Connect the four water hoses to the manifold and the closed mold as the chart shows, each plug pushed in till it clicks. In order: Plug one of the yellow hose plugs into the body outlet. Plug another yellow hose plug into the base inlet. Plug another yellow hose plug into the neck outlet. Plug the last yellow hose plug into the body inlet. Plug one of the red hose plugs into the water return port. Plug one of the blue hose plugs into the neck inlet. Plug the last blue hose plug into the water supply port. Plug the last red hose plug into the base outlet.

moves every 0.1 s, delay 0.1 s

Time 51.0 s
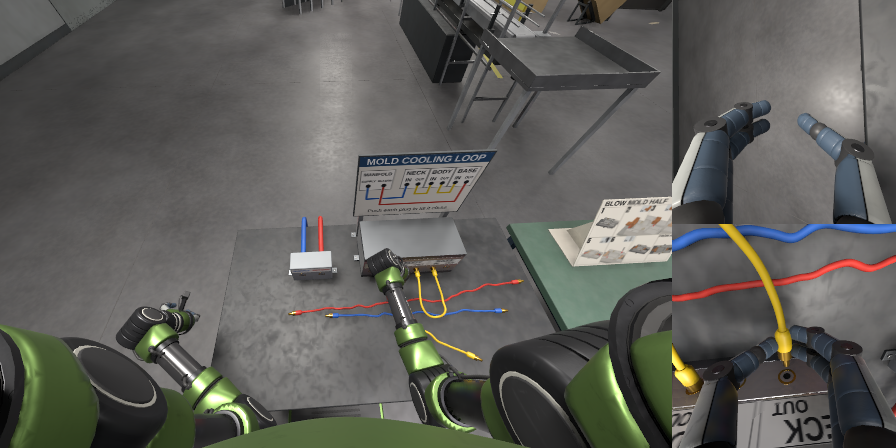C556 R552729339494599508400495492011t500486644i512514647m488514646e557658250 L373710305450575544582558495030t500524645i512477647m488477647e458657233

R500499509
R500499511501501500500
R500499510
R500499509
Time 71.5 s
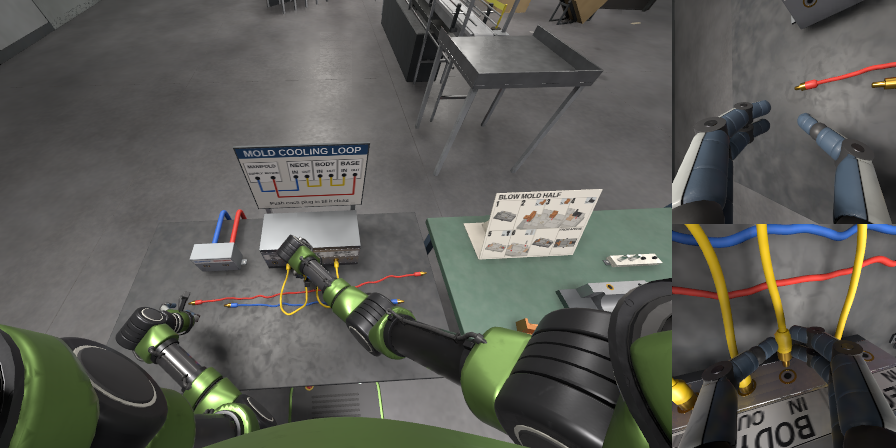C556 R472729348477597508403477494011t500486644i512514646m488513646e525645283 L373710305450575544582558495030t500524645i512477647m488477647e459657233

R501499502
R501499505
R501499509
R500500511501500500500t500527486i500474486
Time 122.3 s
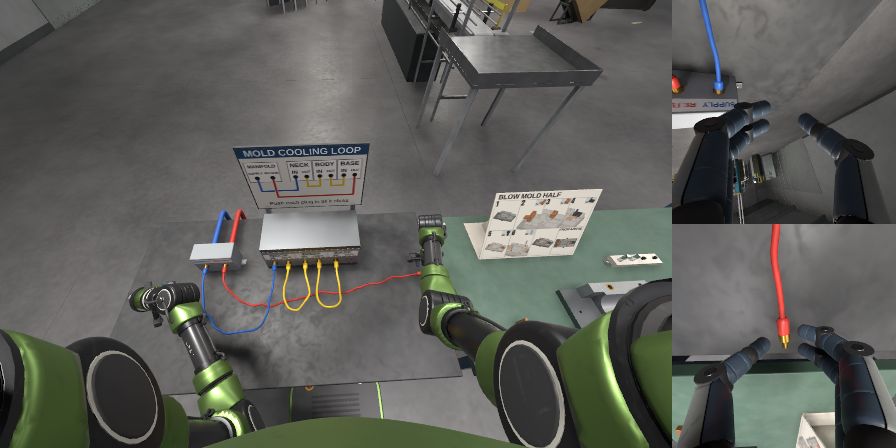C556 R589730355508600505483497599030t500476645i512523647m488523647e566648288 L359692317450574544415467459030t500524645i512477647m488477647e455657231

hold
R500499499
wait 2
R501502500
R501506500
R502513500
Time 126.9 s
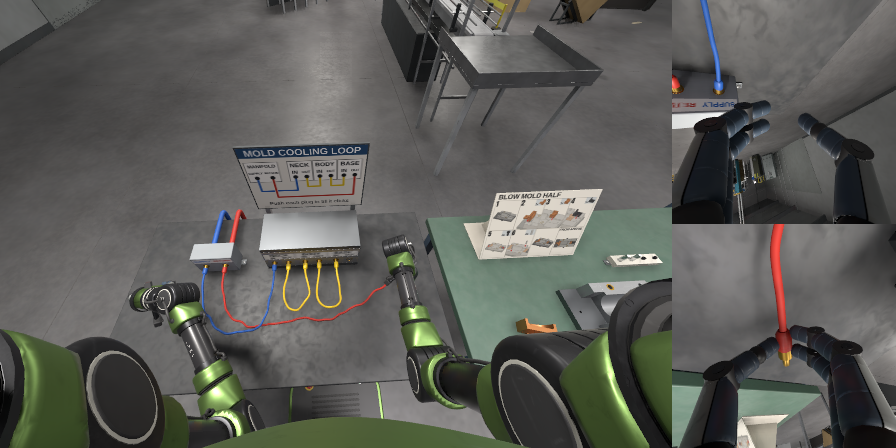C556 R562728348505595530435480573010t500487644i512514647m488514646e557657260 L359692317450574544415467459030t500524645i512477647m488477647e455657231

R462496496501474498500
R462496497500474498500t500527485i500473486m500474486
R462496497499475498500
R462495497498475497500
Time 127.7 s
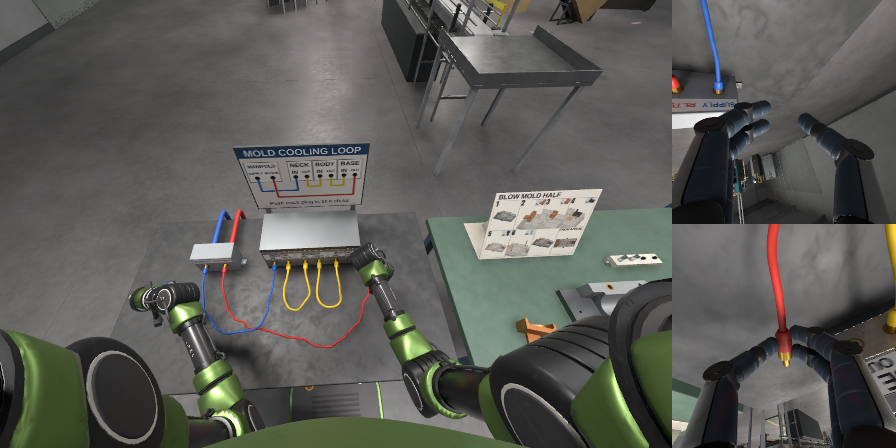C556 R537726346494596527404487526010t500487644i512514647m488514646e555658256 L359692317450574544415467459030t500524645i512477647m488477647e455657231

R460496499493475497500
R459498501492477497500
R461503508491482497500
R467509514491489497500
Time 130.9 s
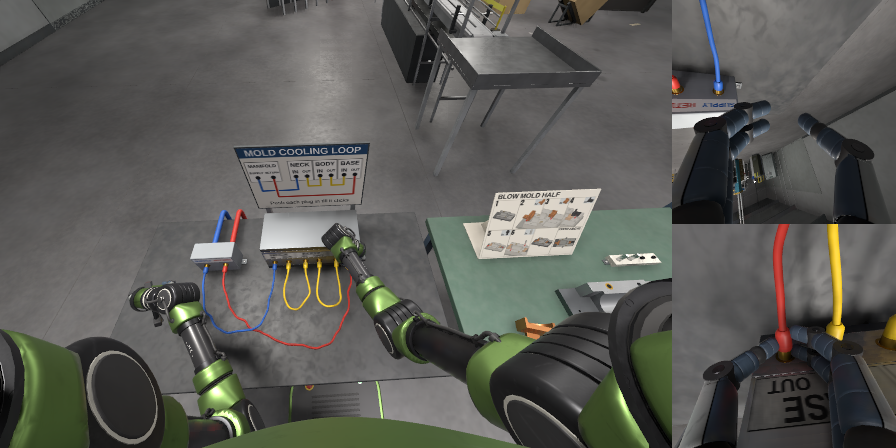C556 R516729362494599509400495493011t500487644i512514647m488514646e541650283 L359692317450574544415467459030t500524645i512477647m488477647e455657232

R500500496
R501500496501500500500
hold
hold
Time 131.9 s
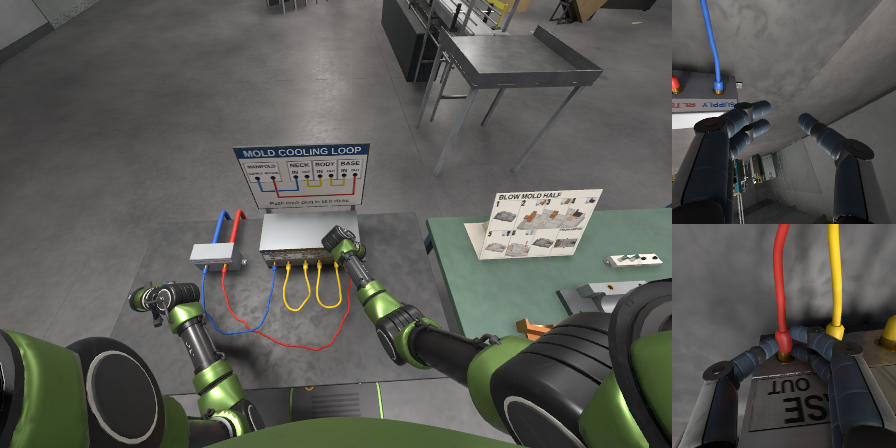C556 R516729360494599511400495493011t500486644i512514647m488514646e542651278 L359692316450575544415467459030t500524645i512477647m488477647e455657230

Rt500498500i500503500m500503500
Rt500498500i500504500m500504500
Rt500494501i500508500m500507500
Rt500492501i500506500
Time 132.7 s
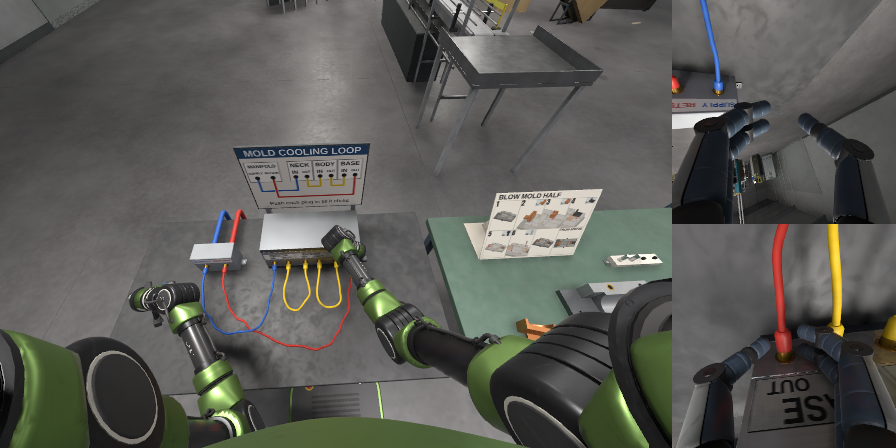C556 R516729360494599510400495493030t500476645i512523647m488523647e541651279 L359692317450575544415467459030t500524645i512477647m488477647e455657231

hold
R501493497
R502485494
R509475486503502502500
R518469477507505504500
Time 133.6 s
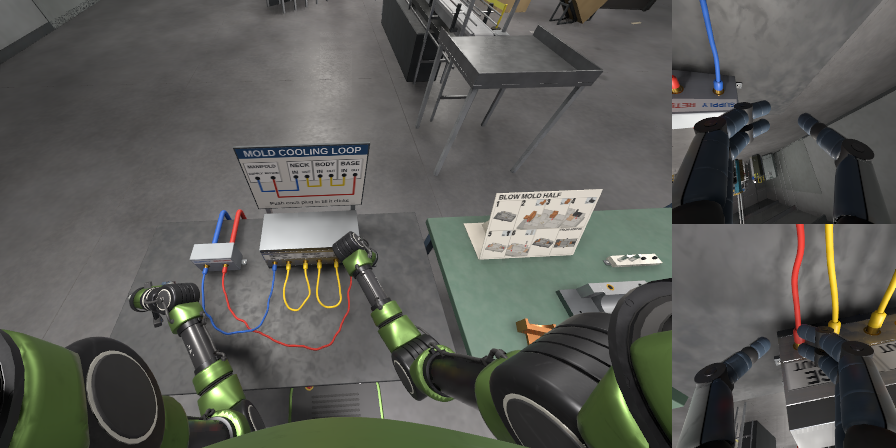C556 R525718351489597523401488502030t500476646i512523647m488523647e550656263 L359692317450574544415467459030t500524645i512477647m488477647e455657231

R537488469519517507500
R536490469519517507500
R536490469519517506500
R535491469519517505500
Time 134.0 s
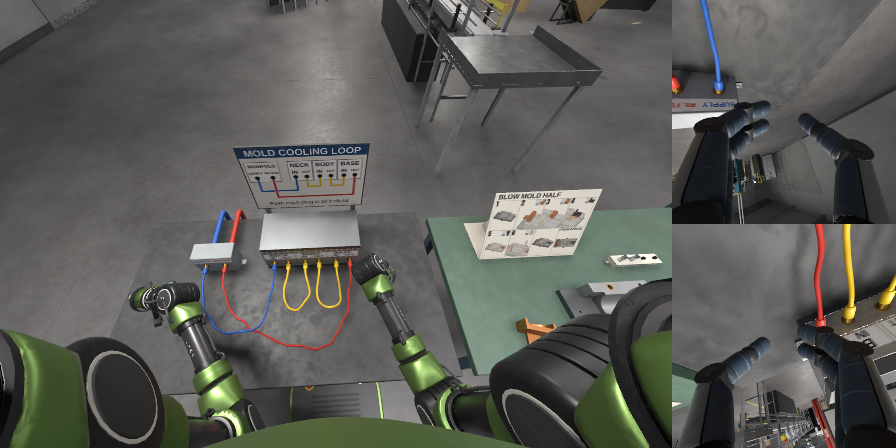C556 R536714342487588545404478517030t500476646i512523647m488523647e560658243 L359692317450574544415467459030t500524645i512477647m488477647e455657231

R534491470518516504500
R533491471516515503500
R529492475512512502500
R523494481
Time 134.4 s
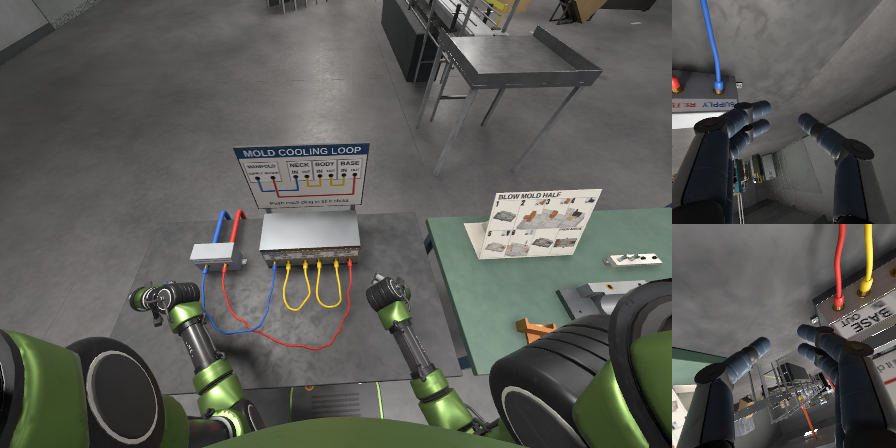C556 R547711333493577563409469528030t500476646i512523647m488523647e567655226 L359692317450574544415467459030t500524645i512477647m488477647e455657231

R514496488504504501500
hold
hold
R501500499500500500500
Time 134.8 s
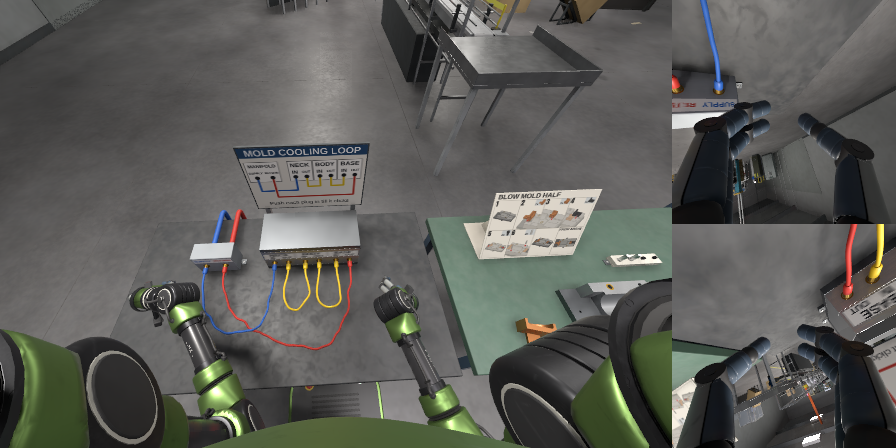C556 R552709330495574567411466531030t500476646i512523647m488523647e569652218 L359692317450574544415467459030t500524645i512477647m488477647e455657231

R500500500
hold
hold
hold
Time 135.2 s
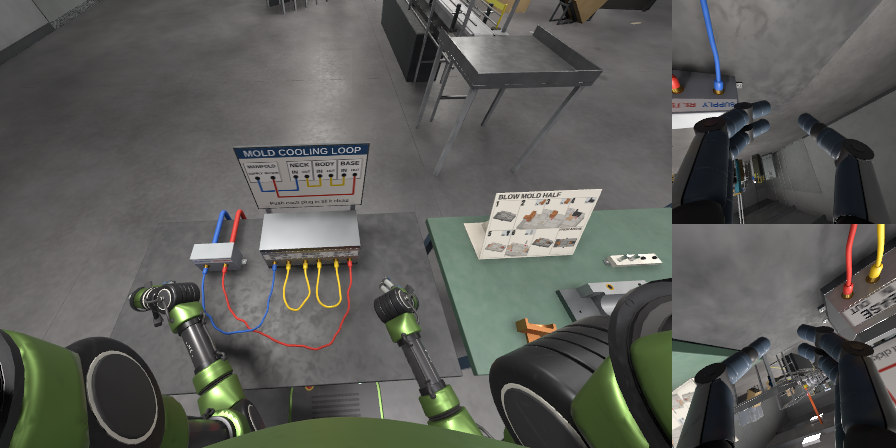C556 R552710330495574567411466531030t500476646i512523647m488523647e569652218 L359692317450574544415467459030t500524645i512477647m488477647e455657231

hold
hold
hold
hold
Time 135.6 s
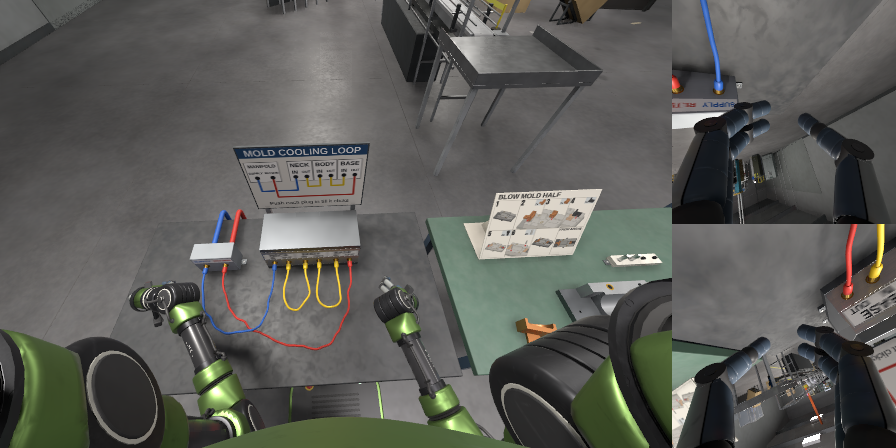C556 R552710330495574567411466531030t500476646i512523647m488523647e569652218 L359692317450574544415467459030t500524645i512477647m488477647e455657231

done
